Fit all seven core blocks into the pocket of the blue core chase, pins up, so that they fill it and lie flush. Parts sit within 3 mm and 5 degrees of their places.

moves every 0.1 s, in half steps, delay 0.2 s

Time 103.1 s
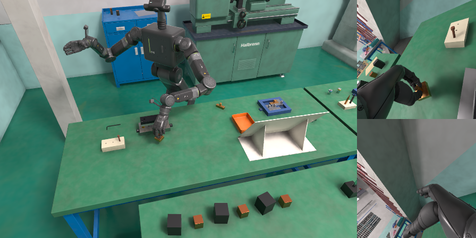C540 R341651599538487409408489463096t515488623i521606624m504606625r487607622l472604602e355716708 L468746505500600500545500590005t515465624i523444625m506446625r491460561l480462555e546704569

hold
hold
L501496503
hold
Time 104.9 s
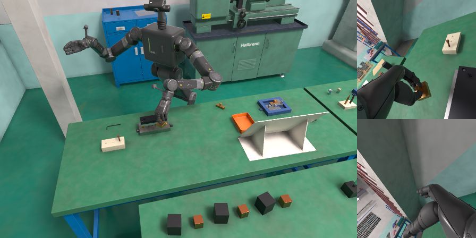C540 R341651599538487409408489463096t515488623i521606624m504606625r487607622l472604602e355716708 L473730519498600497545504589005t515465624i523444625m506446625r491460561l480462555e558698573

hold
hold
hold
hold
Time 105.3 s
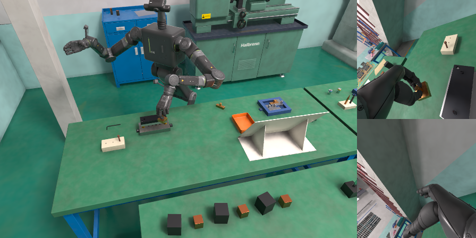C540 R341651599538487409408489463096t515488623i521606624m504606625r487607622l472604602e355716708 L474728521498600497545504589005t515465624i523444625m506446625r491460561l480462555e559697573

hold
B498503504
B492513516
B483527533
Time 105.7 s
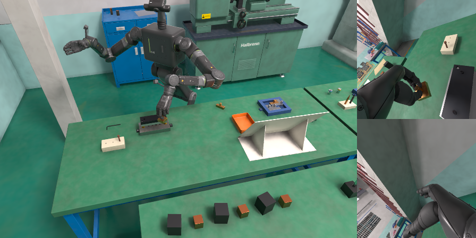C540 R341651599539487409408489463096t515488623i521606624m504606625r487607622l472604602e355716707 L475727521498600497544504590005t515465624i523444625m506446625r491460561l480462555e560697573

L513496501 B476538547
B471545556
B470545556
B472542553
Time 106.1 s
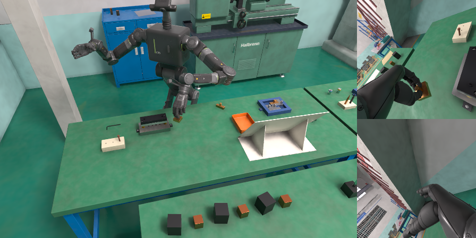C540 R370651583550487414413489451096t515488623i521606624m504606625r487607622l472604602e369716692 L512728523498600497532504595005t515465624i523444625m506446625r491460561l480462555e589696586

B479533541
B487521527
B495509512
B497510512
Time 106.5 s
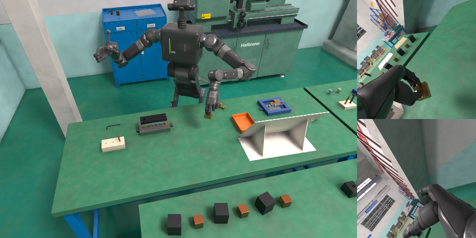C540 R400650572560487421420489441096t515488623i521606624m504606625r487607622l472604602e384716680 L549727531498600496520504598005t515465624i523444625m506446625r491460561l480462555e615697601

B493523526
B488537542
B485547553
B483551557
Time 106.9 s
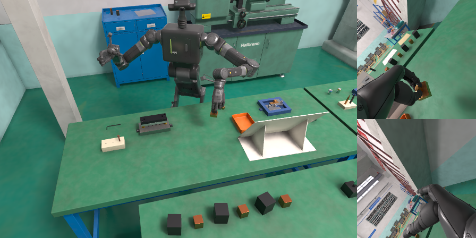C540 R412652563566486426425490435096t515488623i521606624m504606625r487607622l472604602e394716670 L564727533500600497513503599005t515465624i523444625m506446625r491460561l480462555e630697610

B483549554
B486541545
B491530534
B496514517
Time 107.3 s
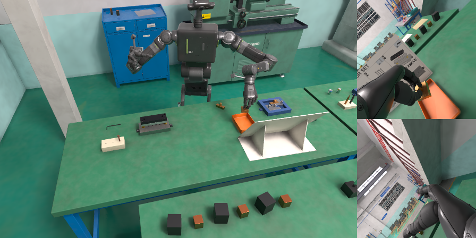C540 R459650552577487438436489424096t515488623i521606624m504606625r487607622l472604602e418716654 L613728546499600496497504600005t515465624i523444625m506446625r491460561l480462555e661697631

B499508510
B500515517
L505498499500498500500 B499529531
B498542544
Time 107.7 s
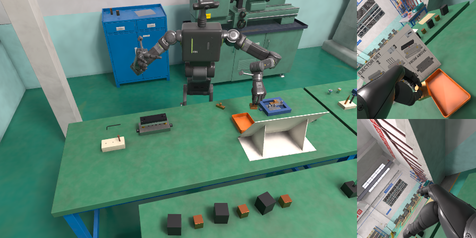C540 R466652548580486441440490421096t515488623i521606624m504606625r487607622l472604602e425715649 L621727551500600496492504600005t515465624i523444625m506446625r491460561l480462555e669697638

B497550553
B497552555
B497549551
B498541543
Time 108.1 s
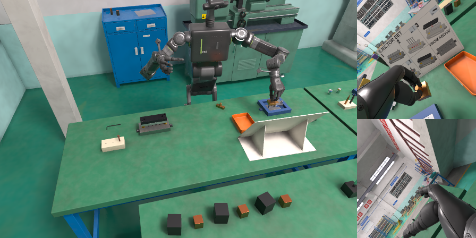C540 R511650539588487454453489412096t515488623i521606624m504606625r487607622l472604602e451716631 L663728565500600496476503597005t515465624i523444625m506446625r491460561l480462555e694696659

B499528531
B499513515
hold
hold
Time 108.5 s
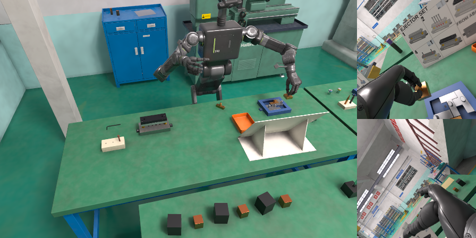C540 R537651537592487463461489408096t515488623i521606624m504606625r487607622l472604602e468716624 L686728577500600496467504594005t515465624i523444625m506446625r491460561l480462555e707697673

hold
hold
hold
hold
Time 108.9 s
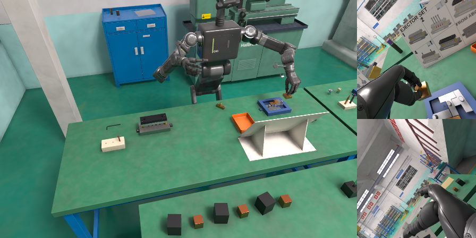C540 R534651537592486463461489408096t515488623i521606624m504606625r487607622l472604602e468716624 L684727577501600496467504594005t515465624i523444625m506446625r491460561l480462555e707697673

hold
hold
L497506505
L497520512
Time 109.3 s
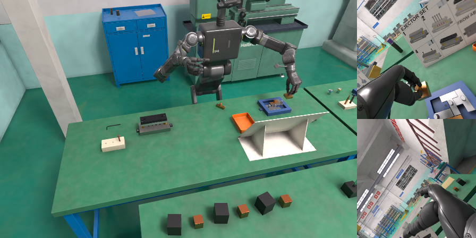C540 R535651537592487463461489408096t515488623i521606624m504606625r487607622l472604602e468716624 L684727577500600496467504594005t515465624i523444625m506446625r491460561l480462555e707697673

L498540522498498499500
L497552531
L498564534
L498568529498498499500
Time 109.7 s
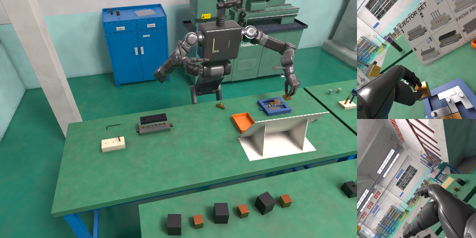C540 R535651537592487463461489408096t515488623i521606624m504606625r487607622l472604602e468716624 L684735580501600496467504594005t515465624i523444625m506446625r491460561l480462555e708698678

L498564518
L499554509
L499536502
L499522502
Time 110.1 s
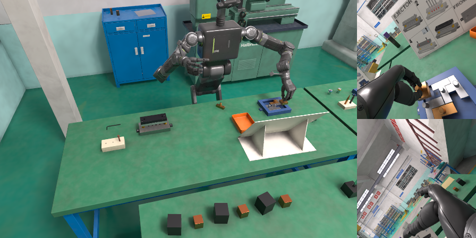C540 R535651537592487463461489408096t515488623i521606624m504606625r487607622l472604602e468716624 L684748584501600495466505594005t515465624i523444625m506446625r491460561l480462555e707700682

L499508502
L499502502
hold
hold
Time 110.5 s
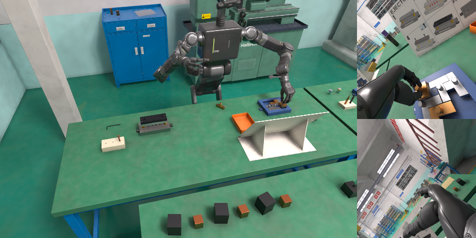C540 R535651537592487463461489408096t515488623i521606624m504606625r487607622l472604602e468716624 L684752584501600495466505594005t515465624i523444625m506446625r491460561l480462555e707701683

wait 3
L500494500
hold
L500496500
hold
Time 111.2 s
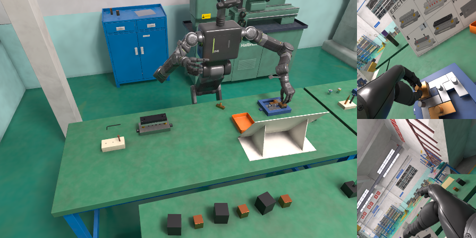C540 R535651537592487463461489408096t515488623i521606624m504606625r487607622l472604602e468716624 L684751584501600495466505594005t515465624i523444625m506446625r491460561l480462555e707701683

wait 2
L499500502
L499502502
L499502502
L499502502
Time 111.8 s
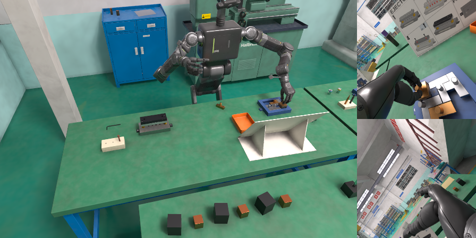C540 R535651537592487463461489408096t515488623i521606624m504606625r487607622l472604602e468716624 L684752584501600495466505594005t515465624i523444625m506446625r491460561l480462555e707702683

L499506502
L499508502
L499508502
L497510501
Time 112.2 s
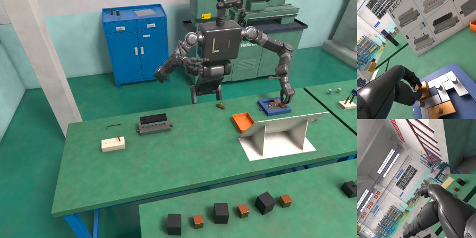C540 R535651537592487463461489408096t515488623i521606624m504606625r487607622l472604602e468716624 L684753584501600495466505594005t515465624i523444625m506446625r491460561l480462555e707702683

L497514501
L497494501
Lm500507497l500501500
hold
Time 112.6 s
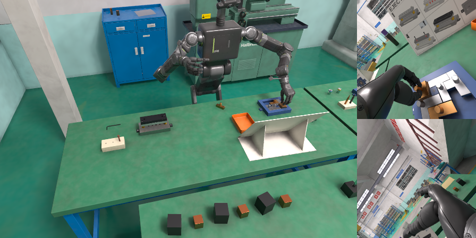C540 R535651538592487463461489408096t515488623i521606624m504606625r487607622l472604602e468716624 L685754584501600495466505594005t515464624i523444625m506445626r491460561l480462555e706702683

hold
hold
hold
L497490501
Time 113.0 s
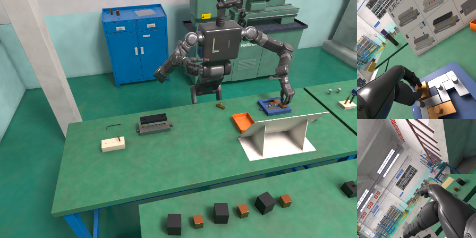C540 R535651537592487463461489408096t515488623i521606624m504606625r487607622l472604602e468716624 L685754584501600495466505594005t515464624i523444625m506445626r491460561l479463555e706702683

L497486501
L497482501
L499484502
L499488502
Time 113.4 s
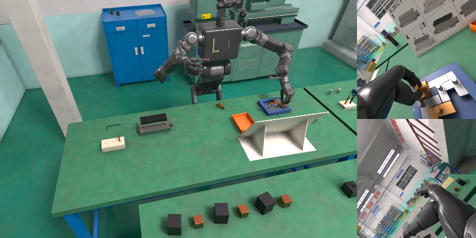C540 R535651537592487463461489408096t515488623i521606624m504606625r487607622l472604602e468716624 L684752584501600495466505594005t515464624i523444625m506445626r491460561l479463555e707702683

hold
hold
L497496501500500493500
L496498502499498486500
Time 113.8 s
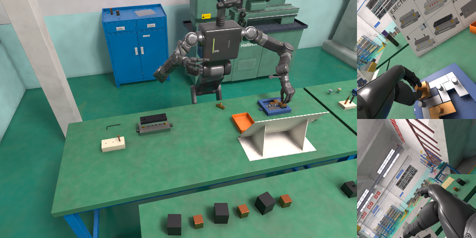C540 R535651537592487463461489408096t515488623i521606624m504606625r487607622l472604602e468716624 L684751584501600495466505594005t515464624i523444625m506445626r491460561l479463555e707701683

L496498502499498486500
hold
hold
hold
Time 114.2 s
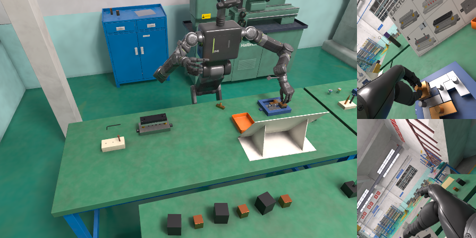C540 R535651537592487463461489408096t515488623i521606624m504606625r487607622l472604602e468716624 L684752584509599495465508593005t515464624i523444625m506445626r491460561l479463555e706703682

L497498501
L497500501
L497502501
L499504502
hold
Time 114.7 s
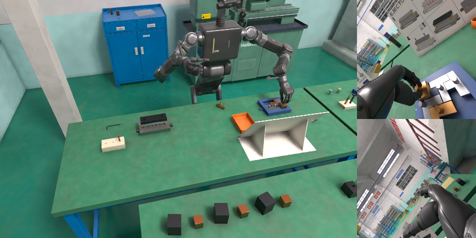C540 R535651537592487463461489408096t515488623i521606624m504606625r487607622l472604602e468716624 L684752584509599495465508593005t515464624i523444625m506445626r491460561l479463555e706703681

L502500501
L502498501
L501498503
L498498503
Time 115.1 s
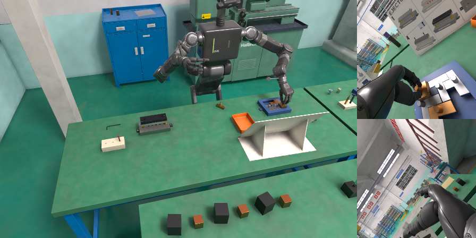C540 R535651537592487463461489408096t515488623i521606624m504606625r487607622l472604602e468716624 L684753584509599495465508593005t515464624i523444625m506445626r491460561l479463555e706704682

L496498502
hold
L496496500
L497498498
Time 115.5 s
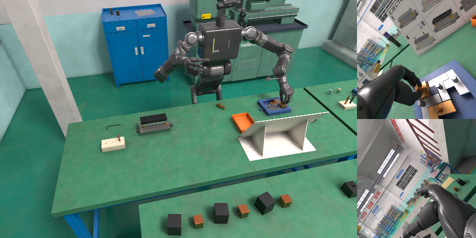C540 R535651537592487463461489408096t515488623i521606624m504606625r487607622l472604602e468716624 L684753585509599495465508593005t515464624i523444625m506445626r491460561l479463555e706704682

hold
L500498500
L500498500
L502498501
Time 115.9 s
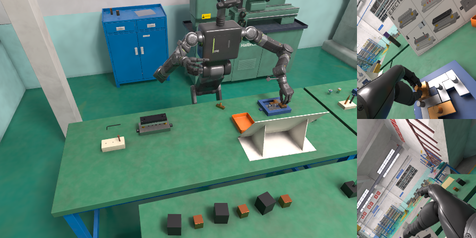C540 R535651537592487463461489408096t515488623i521606624m504606625r487607622l472604602e468716624 L684753584509599495465508593005t515464624i523444625m506445626r491460561l479463555e706704681

hold
L501498503
L499498502
L499500502
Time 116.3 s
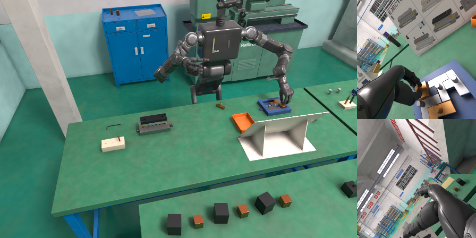C540 R535651537592487463461489408096t515488623i521606624m504606625r487607622l472604602e468716624 L684754584509599495466508594005t515464624i523444625m506445626r491460561l479463555e706704682

L497504501
L499508502
L499508502
L499508502
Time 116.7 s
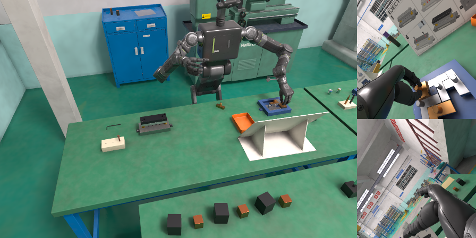C540 R535651537592487463461489408096t515488623i521606624m504606625r487607622l472604602e468716624 L684755584509599495465508594005t515464624i523444625m506445626r491460561l479463555e705705682

L499508502
L499506502
L499502502
L497500501
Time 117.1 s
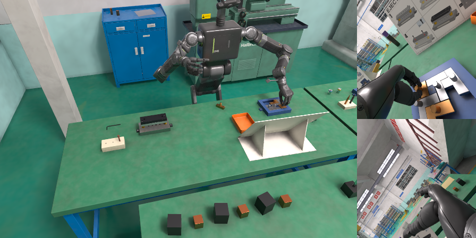C540 R535651537592487463461489408096t515488623i521606624m504606625r487607622l472604602e468716624 L684757584509599495465508593005t515464624i523444625m506445626r491460561l479463555e705705682

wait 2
Lt501489497i499505498m500506498
L499496502t500496499i500502499m500502499
Lt500501500i500499500m500499500
Lt500501500i500499500
Lt500502500i499498500m500498500
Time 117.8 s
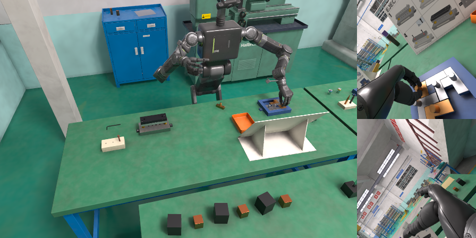C540 R535651537592487463461489408096t515488623i521606624m504606625r487607622l472604602e468716624 L684757584509599495465508593008t515465624i524442626m506444626r491460561l479463555e705705682

Lt500502500i500498500m500498500
Lt500505500i500495500m500494499r500500501l500500501
Lt500504500m500493499r500500502
L500498500t500501500l500500501
L500494500t500502500i500497500m500496500r500500502l500499503
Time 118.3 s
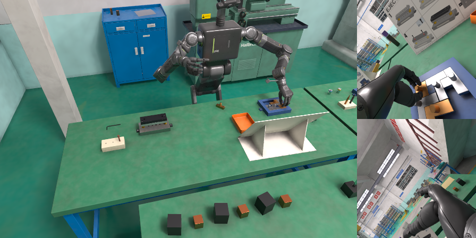C540 R535651537592487463461489408096t515488623i521606624m504606625r487607622l472604602e468716624 L684757584509599495465508594017t515470624i524438626m506438625r491460562l479463555e705705682

L500484500t500505500i500495500m500496500r500500502
L507472497500498500500t500505500
L521460485499492502500r499500502
L541456471493480500500l500499501
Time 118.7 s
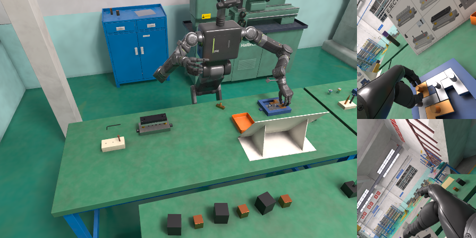C540 R535651537592487463461489408096t515488623i521606624m504606625r487607622l472604602e468716624 L684755584509599495465508593026t515474624i524433626m506432625r491460564l479462558e705705682

L567462452476466493500
L590474438461456488500r500500501
L607480425452450487500
L612486421456448492500e468544457
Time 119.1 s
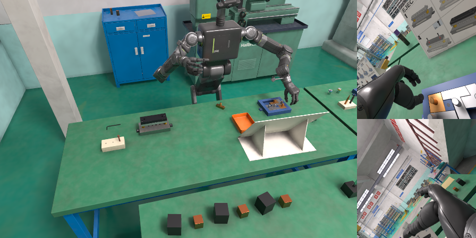C540 R535651537592487463461489408096t515488623i521606624m504606625r487607622l472604602e468716624 L696748575514598483448522582028t515475624i524432626m506432625r490460566l478461559e704707678

L612492421468448502500e465534431
L601502426489454514500
L580516439515466525500
L552526457534478533500
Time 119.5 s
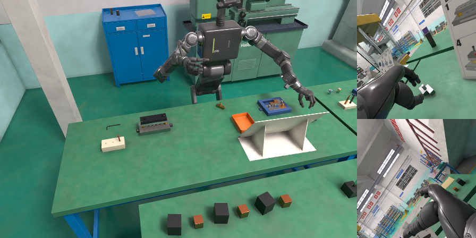C540 R535651537592487463461489409096t515488623i521606624m504606625r487607622l472604602e468716624 L718746559522593470424535555028t515475624i524432626m506432625r490460566l478461559e697713666

L526528476543488533500
L509522489539496528500
L499512497523500516500
hold
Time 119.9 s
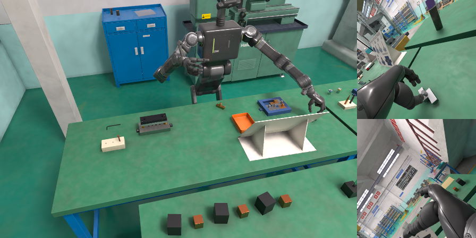C540 R535651537592487463461489409096t515488623i521606624m504606625r487607622l472604602e468716624 L725752553503600496414504551028t515475624i524432626m506432625r490460566l478461559e691708647

hold
L501496503
hold
hold
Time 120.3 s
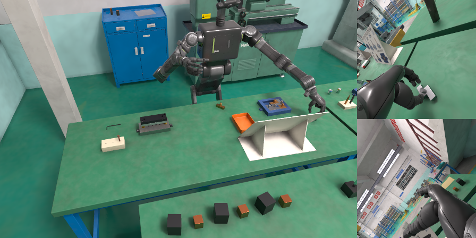C540 R535651537592487463461489408096t515488623i521606624m504606625r487607622l472604602e468716624 L725753554500600500414500551028t515475624i524432626m506432625r490460566l478461559e690707645

L502512501t500496500i500505500m500505500
L502524501i500506500
L501534503t500496500i500506500m500505500
L499532502t500496500i500506500m500505500
L499524502i500506500m500505500
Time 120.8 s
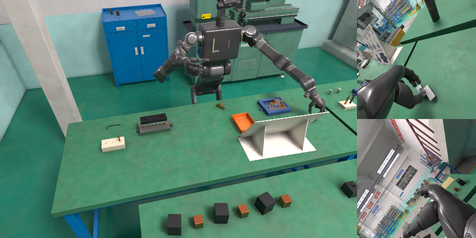C540 R535651537592487463461489408096t515488623i521606624m504606625r487607622l472604602e468716624 L725756554500600500414500551020t515472624i524437626m506436625r490460566l478461559e689708645

L501514503t500497501i500506500m500505500
Lt500496500i500507499m500505499
Lt500495500i500507500m500505500
Lt500494500i500501500m500503500
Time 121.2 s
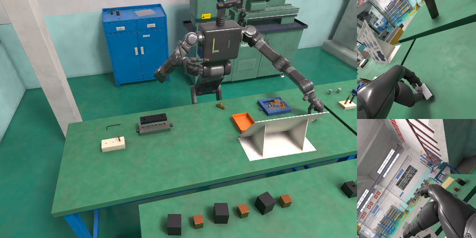C540 R535651537592487463461489408096t515488623i521606624m504606625r487607622l472604602e468716624 L725760554500600500414501551010t515468625i524444626m506442626r490460566l478461559e688710645

Lt500494498i499503498m500502499
Lt501486495i498507496m500505496r500499498l501500498
Lt502479491i497511494m500509494r500500497
Lm500510495r500500497l501500497
